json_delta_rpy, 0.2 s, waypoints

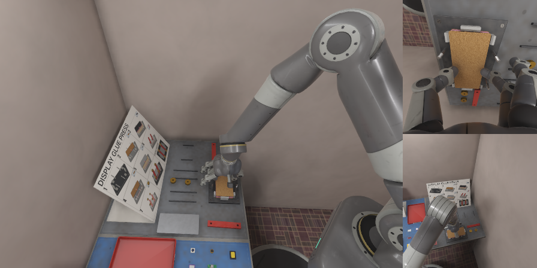R 536 -21 53, 12 -12 -99, 73 69 0, 49, tips 0 -38 176, 30 94 176, 0 35 178, -30 95 176. Base. Camera 274 421 810, 49 -53 -70, -72 -70 3

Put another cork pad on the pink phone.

{"arm": {"position": {"x": 0.3, "y": 0.9, "z": -3.3}, "rotation": {"roll": -0.5, "pitch": 0.0, "yaw": -0.4}, "grip": 0.41, "thumb": {"thumb_x": 0.0, "thumb_y": -5.6, "thumb_z": -0.1}, "index": {"index_x": 0.0, "index_y": 27.7, "index_z": -17.1}, "middle": {"middle_x": 0.0, "middle_y": 6.5, "middle_z": 0.0}, "ring": {"ring_x": 0.0, "ring_y": 28.1, "ring_z": -17.9}}, "base": {"forward": -0.5, "left": 0.0, "turn_left": 0.0}}
